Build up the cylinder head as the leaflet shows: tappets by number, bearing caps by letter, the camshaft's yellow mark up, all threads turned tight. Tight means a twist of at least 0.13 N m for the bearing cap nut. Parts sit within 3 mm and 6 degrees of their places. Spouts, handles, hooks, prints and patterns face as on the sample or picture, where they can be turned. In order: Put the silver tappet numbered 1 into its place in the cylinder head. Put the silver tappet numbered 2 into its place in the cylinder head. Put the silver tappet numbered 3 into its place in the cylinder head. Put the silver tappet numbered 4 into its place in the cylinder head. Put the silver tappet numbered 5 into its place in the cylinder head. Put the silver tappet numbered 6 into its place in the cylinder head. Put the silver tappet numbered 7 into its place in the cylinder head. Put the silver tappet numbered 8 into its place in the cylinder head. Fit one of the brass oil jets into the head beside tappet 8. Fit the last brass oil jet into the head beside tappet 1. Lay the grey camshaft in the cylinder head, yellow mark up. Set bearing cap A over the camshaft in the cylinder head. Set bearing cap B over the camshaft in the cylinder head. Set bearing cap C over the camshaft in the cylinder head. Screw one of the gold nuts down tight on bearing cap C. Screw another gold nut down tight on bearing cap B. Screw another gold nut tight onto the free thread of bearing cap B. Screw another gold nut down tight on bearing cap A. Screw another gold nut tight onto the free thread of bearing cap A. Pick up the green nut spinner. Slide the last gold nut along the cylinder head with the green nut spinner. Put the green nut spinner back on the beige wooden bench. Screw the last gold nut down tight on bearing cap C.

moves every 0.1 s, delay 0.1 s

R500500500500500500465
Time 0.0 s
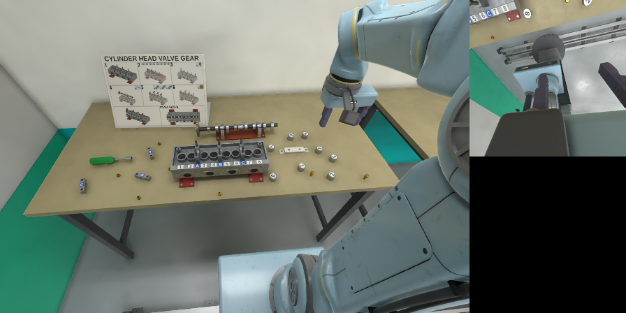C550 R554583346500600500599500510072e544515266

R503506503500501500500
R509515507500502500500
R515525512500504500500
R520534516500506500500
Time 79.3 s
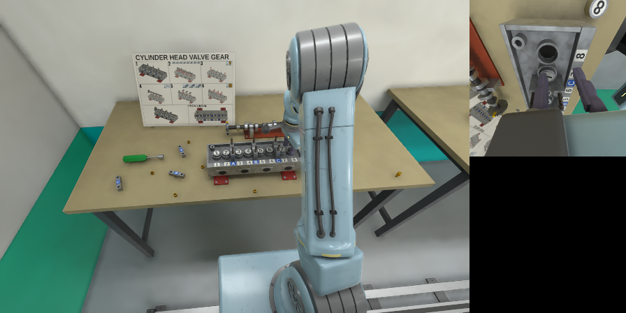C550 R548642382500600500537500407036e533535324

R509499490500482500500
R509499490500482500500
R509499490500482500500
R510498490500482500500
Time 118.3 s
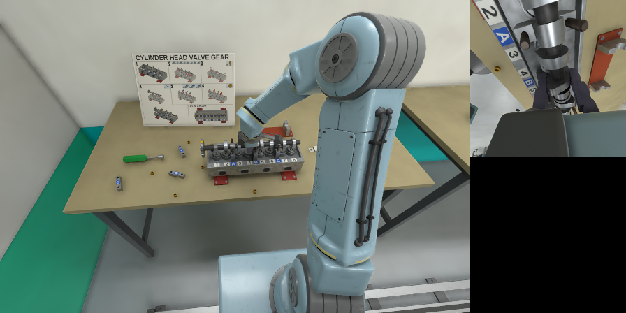C550 R511641376498597523490477597030e542531318

R500500499
R500500499
R500500499
R500499499
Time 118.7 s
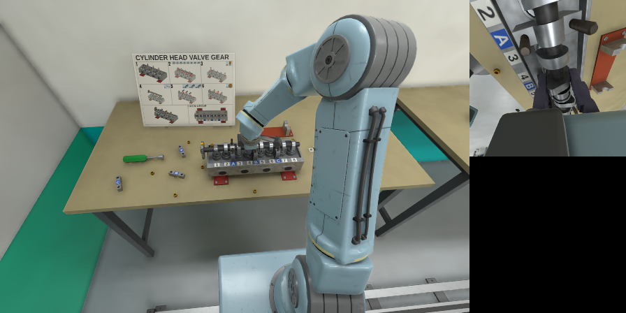C550 R511643376499597523490477597030e541532319

R500499499
R500500499
R500501499
hold
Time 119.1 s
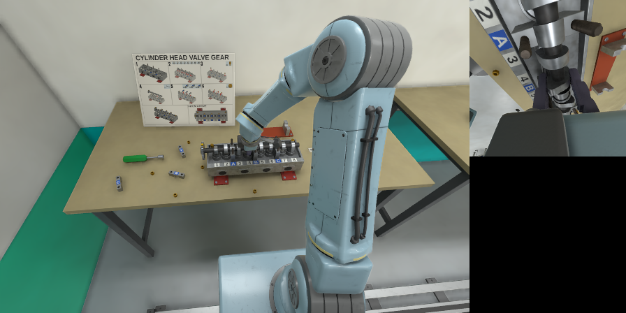C550 R511644376498597524490476597030e540532320

hold
R500495499501500500500
hold
hold
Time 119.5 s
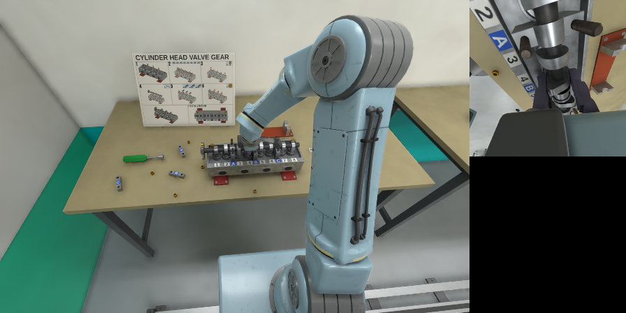C550 R511644376498597524490476597030e540531319

hold
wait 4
R500500499500500500510
R500500499500500500507
hold
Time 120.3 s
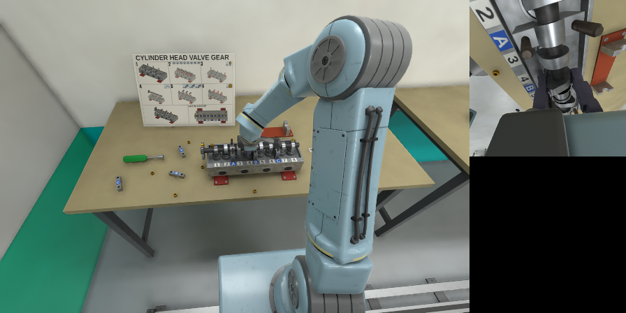C550 R511644376498597524490476597038e540532320

hold
R500500500
R501498498
R501494495499500500500
R499481493
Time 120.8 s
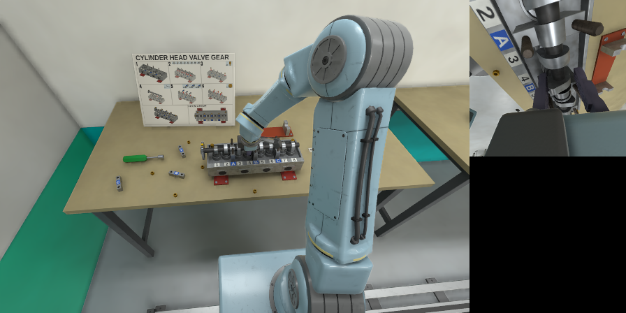C550 R511644375498597524490476597038e540531319

R495467493499499500534
R480467497498497500500
R464477504496494500500
R454488510495492499500
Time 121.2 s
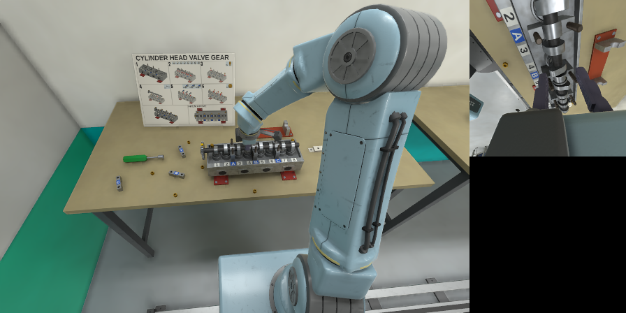C550 R507632373498598522488478597045e542527313

R452494511495493499500
R451497512495493499500
R451498513495492499500
R451497512495492499500
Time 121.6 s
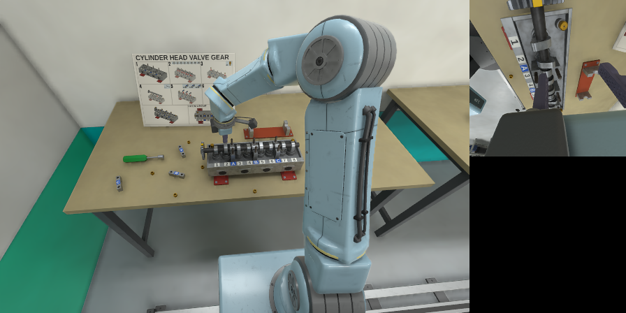C550 R487629377498599514477486596072e535533321

R451497513496492499500
R452497513496492499500
R453498512495493499500
R454505512496493498500
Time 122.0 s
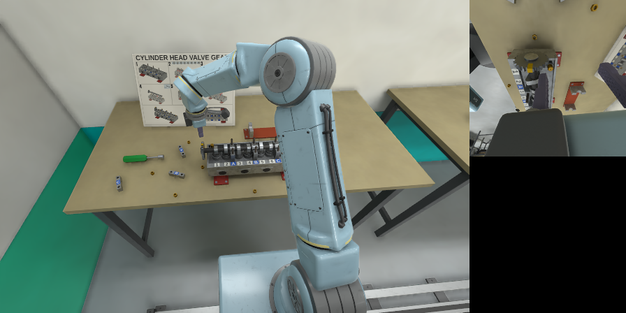C550 R465627383498600507465493593072e523543331

R456514511496493498500
R466527508497495499500
R480540506499497500500
R491547503500498500500
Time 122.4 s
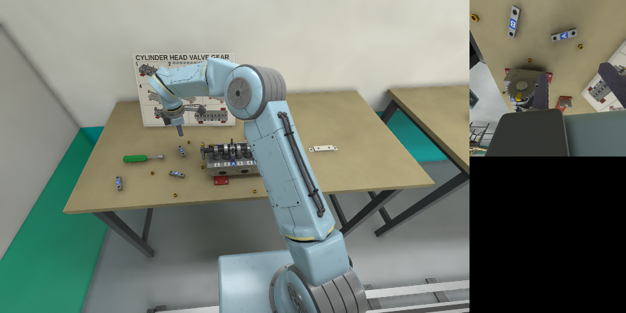C550 R447633387501600500456500590072e508558339

R497549501
R500540500
R501530500
R500517500
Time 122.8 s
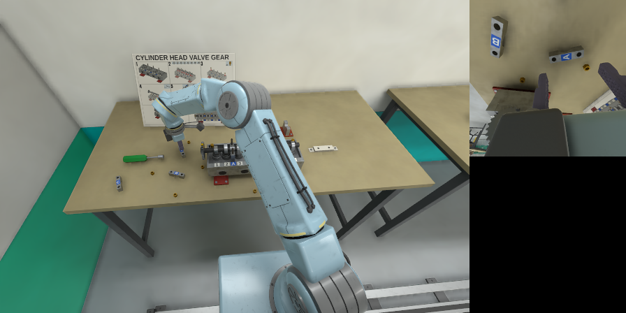C550 R444653388501600500455501589072e504568344

R500506500
hold
hold
hold
R500508500
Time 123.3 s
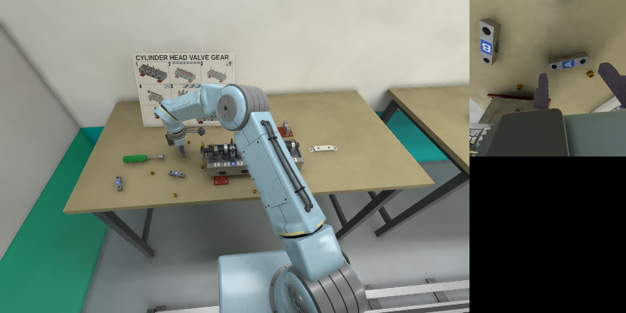C550 R444658388501600500455500589072e503570345

R501516500e501510506
R501519500
R500515500
R499509500
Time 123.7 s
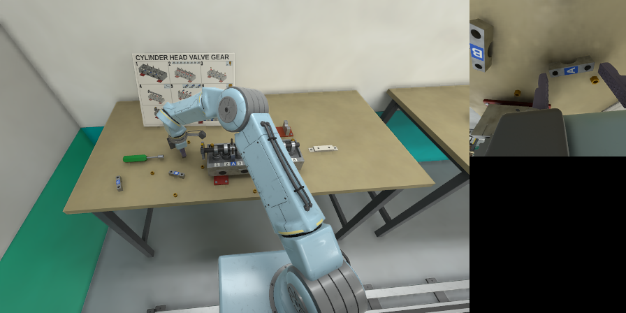C550 R444663388501600500455500589072e503573347

R499504501500500500484
R499501502
R499500502
hold
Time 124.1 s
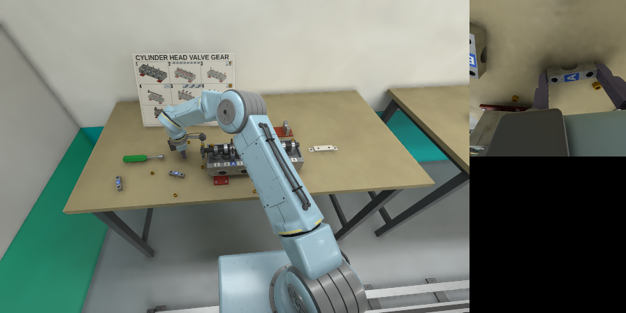C550 R444666388501600500455500589063e503575348

hold
hold
R500488500500500500490
R500474500
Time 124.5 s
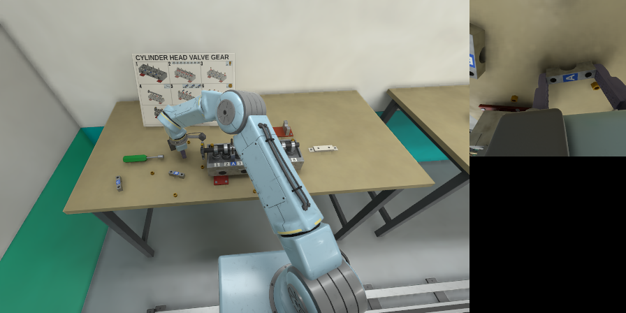C550 R444666388501600500455500589062e503575348

R502462499500504500500
R504458499500509500500
R507464499500513500500
R509474500500517500500
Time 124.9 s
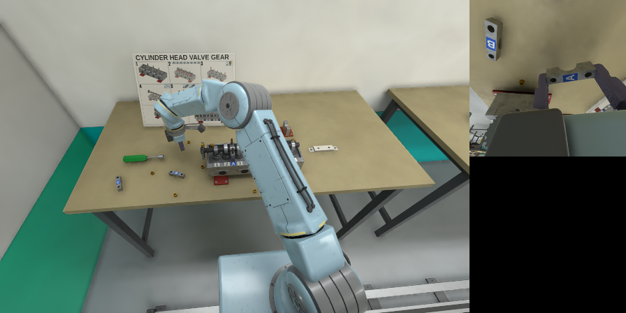C550 R445651388501600500461500592062e505567344

R509483500499519500500
R510487499500518500500
R510490499500518500500
R509491500500519500500
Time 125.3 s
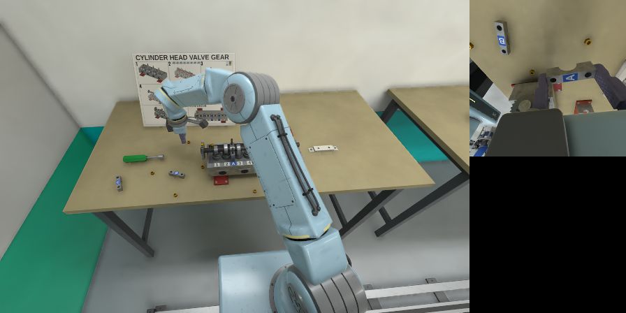C550 R449642388500600500486500599062e508560340

R509492500500518500500
R509493499500518500500
R510494499500518500500
R510495499500518499500
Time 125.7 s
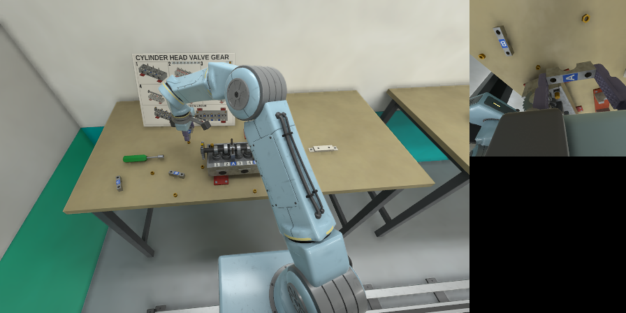C550 R453638388500600499515500599062e509556338

R509495499500519500500
R509495500500518500500
R509496499500518500500
R509496499500518500500
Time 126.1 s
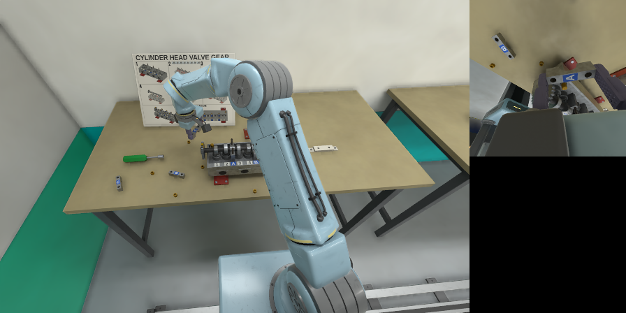C550 R457636388500600499542501591062e511552336

R509496499500518500500
R510497500500519500500
R509497500500519500500e505495497
R509496499500518500500
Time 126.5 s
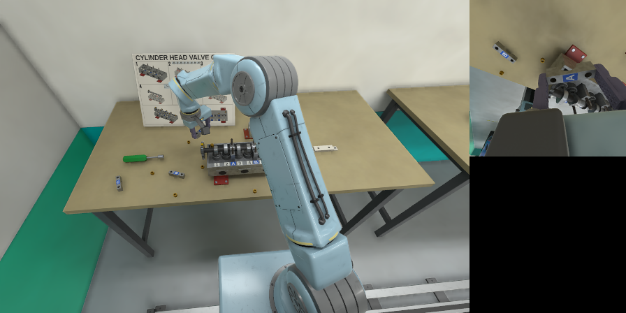C550 R461635387500600499566501575062e512549334

R510496499500518500500
R509496499500518500500
R509496499500518500500
R509496499500518500500
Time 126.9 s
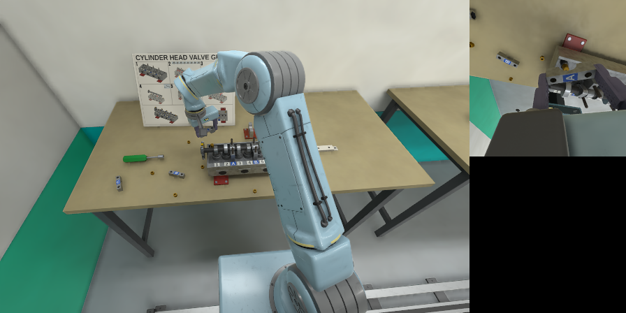C550 R465633387500600500585501553062e514546332

R509496500500518500500
R509496500500519500500
R510496499500519499500
R510496499500518499500
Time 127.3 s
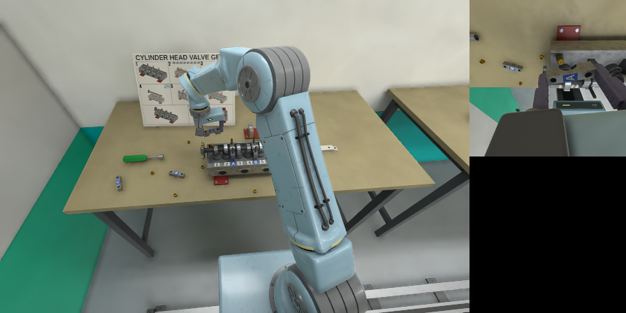C550 R469631387499600500596501527062e515544329

R509496500500518500500
R509496500500518500500
R509497499500518500500
R509497499500518500500
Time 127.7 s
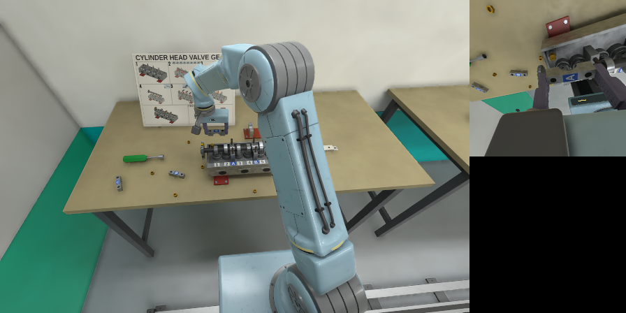C550 R474629387500600500600500499062e515542327

R510496499500518500500
R510496499500518500500
R509496499500519500500
R509496500500519500500
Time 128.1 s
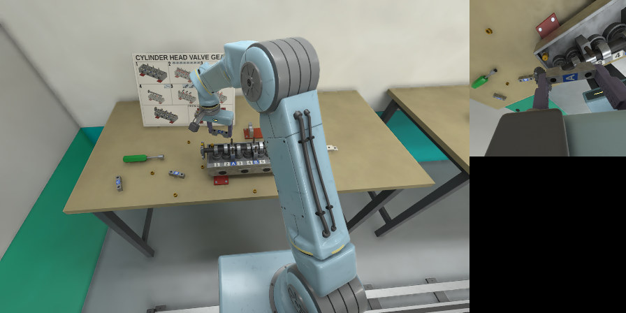C550 R478628386500600500596500471062e516539324

R510496500500518500500
R510496499500518500500
R509496499500518500500
R509497499500518500500
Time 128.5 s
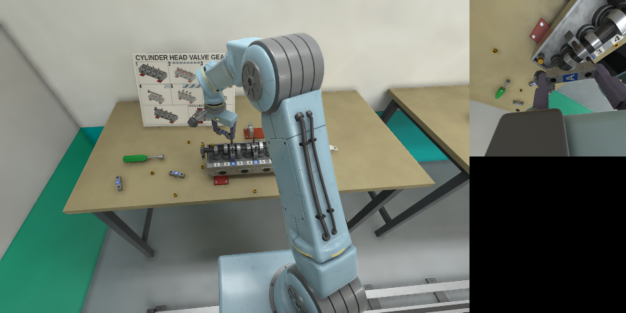C550 R482626386499600500583501445062e516537322

R509497500500519500500
R509496500500519500500
R509496499500518500500
R510496499500518500500
